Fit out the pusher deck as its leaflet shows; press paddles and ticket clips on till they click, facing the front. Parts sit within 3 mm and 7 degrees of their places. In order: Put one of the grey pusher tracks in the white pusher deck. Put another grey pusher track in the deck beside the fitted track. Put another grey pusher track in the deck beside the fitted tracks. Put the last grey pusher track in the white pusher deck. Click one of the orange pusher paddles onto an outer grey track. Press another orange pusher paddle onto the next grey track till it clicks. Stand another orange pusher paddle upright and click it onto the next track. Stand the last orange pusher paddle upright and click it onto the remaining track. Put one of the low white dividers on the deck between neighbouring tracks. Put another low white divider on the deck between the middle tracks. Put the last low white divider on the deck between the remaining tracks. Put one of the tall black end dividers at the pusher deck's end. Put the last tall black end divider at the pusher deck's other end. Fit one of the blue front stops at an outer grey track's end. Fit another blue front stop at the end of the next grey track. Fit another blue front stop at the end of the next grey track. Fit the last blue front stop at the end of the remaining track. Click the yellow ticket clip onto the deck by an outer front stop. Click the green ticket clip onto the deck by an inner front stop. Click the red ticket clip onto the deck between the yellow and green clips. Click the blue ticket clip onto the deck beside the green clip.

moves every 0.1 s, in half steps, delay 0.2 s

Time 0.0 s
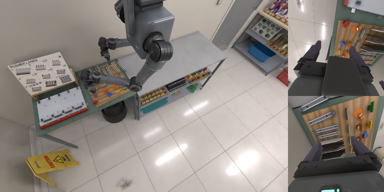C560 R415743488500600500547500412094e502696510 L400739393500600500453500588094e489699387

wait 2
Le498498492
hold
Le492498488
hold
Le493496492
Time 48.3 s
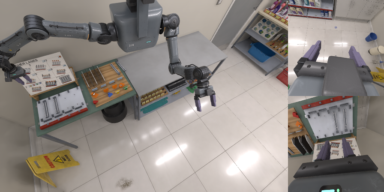C560 R287705391500600500411500454039e362608409 L598676329526562426406500467094e570703434

hold
R518508517500502500500
R538520534501506502500
R553530549503514503500
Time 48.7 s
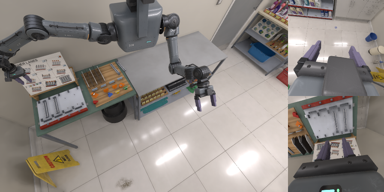C560 R287705392500600500411500454039e363606408 L599675329526562426406500467094e570703434

R562536558505524503500
R560534559508530504500
R555530554508534504500
R549528550506536506500
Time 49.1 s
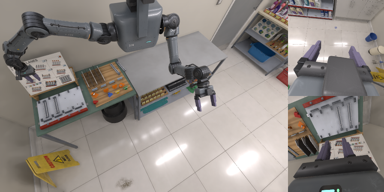C560 R299713403498600503406499467039e369600403 L599675329526562426406500467094e570703434

R549528550506536506500
R550528547506536506500
R548528548506536506500
R548528548506536506500
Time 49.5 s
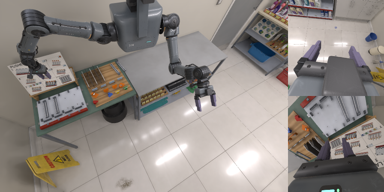C560 R311719415494599509400495494039e372596401 L599675329526562426406500467094e570703434

R550528547504536507500
R550528547505536509500
R549528550505536509500
R549530550502534508500
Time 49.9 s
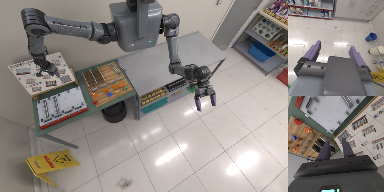C560 R322726425492599515403489522039e372596401 L599675329526562426406500467094e570703434

R551530549500534508500
R550528547501536510500
R550528545500536508500
R550530547500536508500
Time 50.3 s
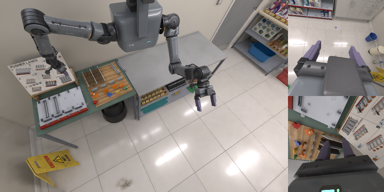C560 R333732436490598519414482547039e370598403 L599675329526562426406500467094e570703434

R551530549499536509500
R553528549499536509500
R550528547499536509500
R550530547497534509500
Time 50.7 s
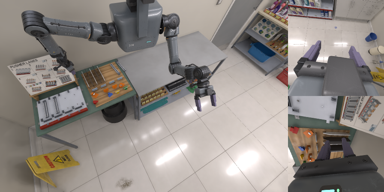C560 R344739447489597521432477569039e366603405 L599675329526562426406500467094e570703434

R552530547496534508500
R552530547496536508500
R553530549494536508500
R550528547494536506500
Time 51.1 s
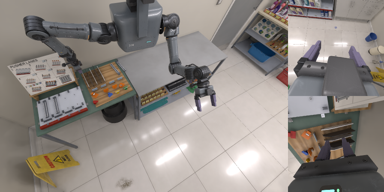C560 R356746458488597522455475586039e360612409 L599675329526562426406500467094e570703434

R552528547494536506500
R552530547494534506500
R552530547493534504500
R550530545491536505500
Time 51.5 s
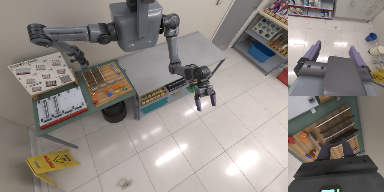C560 R368752468489597520482478596039e356625413 L598675329526562426406500467094e570703434

R550530545491536505500
R552530547490536503500
R552528545490536503500
R550528545492534502500
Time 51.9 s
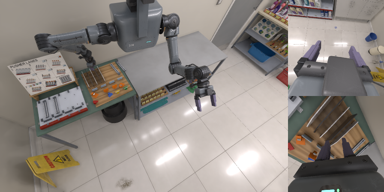C560 R379759479491598517510484598039e353644419 L599675329526562426406500467094e570703434

R550530545492534502500
R552530545490536501500
R554530544489536499500
R552530545489536499500
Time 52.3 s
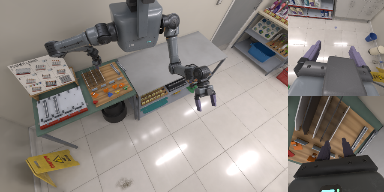C560 R390766489493599512537491593039e355662429 L599675329526562426406500467094e570703434

R549530543492536500500
R550530545491534499500
R554534544491534497500
R560540551491532497500
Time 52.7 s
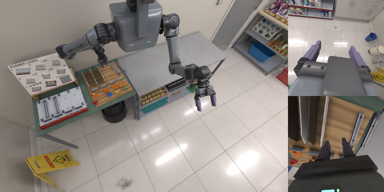C560 R402773499497600506561497579039e360676443 L599675329526562426406500467094e570703434

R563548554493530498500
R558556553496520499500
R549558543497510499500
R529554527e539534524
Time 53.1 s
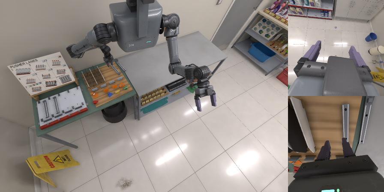C560 R415783510500600500578500562039e370688460 L599675329526562426406500467094e570703434

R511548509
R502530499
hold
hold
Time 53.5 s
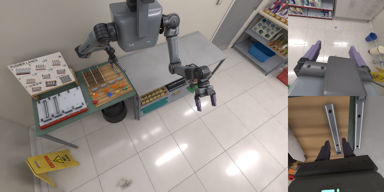C560 R421794515500600499580500560039e377694463 L599675329526562426406500467094e570703434

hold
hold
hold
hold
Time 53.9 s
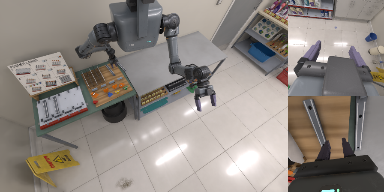C560 R421794515500600500580500560039e376693463 L599675329526562426406500467094e570703434

R501478502
R506456505
R520448517
R538450528
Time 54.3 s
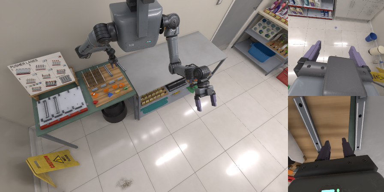C560 R421791515500600500580500560039e375692464 L599675329526562426406500467094e570703434

R554460538e524498557
R554474538e525488568
R536500527e519488553
R514520512e514498525
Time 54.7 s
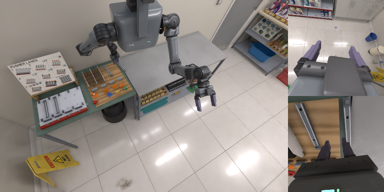C560 R430781522500600500580500560039e379691475 L599675329526562426406500467094e570702434

R505518503
R503506501
hold
hold
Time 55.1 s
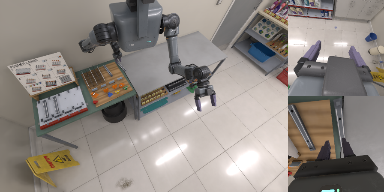C560 R434784525500600500580500560039e381691478 L599675329526562426406500467094e570702434

L500502500
R500510500e498510501 L500510500e500510500
R500526500e498526501 L500526500e501526497
R500538500e500538500 L500538500e501538497
R500540500e500540500 L500540500e500540500
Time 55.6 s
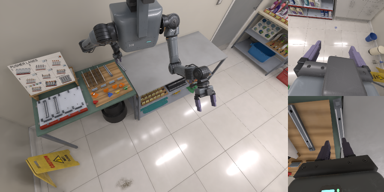C560 R434786525500600500580500560039e381693478 L599677329526562426406500467094e570705434

R500534500e500536500 L500532500e502536499
R500520500e500522500 L500518500e502522499
hold
hold
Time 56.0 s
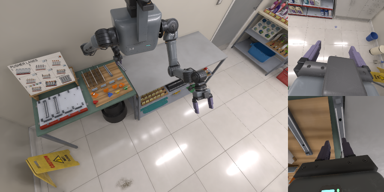C560 R434794524500600500580500560039e381701478 L598685329526562426406500467094e570713434

hold
hold
R500496500
R497480499
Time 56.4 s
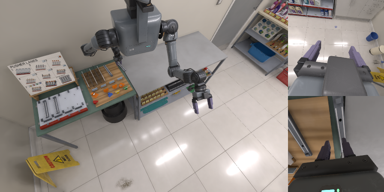C560 R433794525500600500580500560039e381701478 L599685329526562426406500467094e570713434

R491466497
R471468486500502500500
R446478473
R428490464500502500500
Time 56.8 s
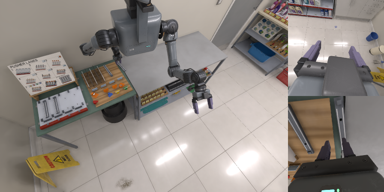C560 R431788523500600500580500560039e377698477 L599685329526562426406500467094e570713434

R421500462500504500500e454476439
R421508462
R421512462500502500500 L500500500
R427512466
